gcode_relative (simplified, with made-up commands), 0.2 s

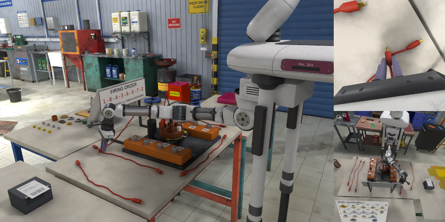R 922 291 32, 25 12 -96, 93 -31 20, 15. Base. Camera -256 992 662, 67 -68 -31, -72 -69 -4

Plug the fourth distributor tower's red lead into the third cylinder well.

G91 G1 X-8.8 Y-4.1 Z27.3 A-2.9 B-1.6 C3.6 S0.0
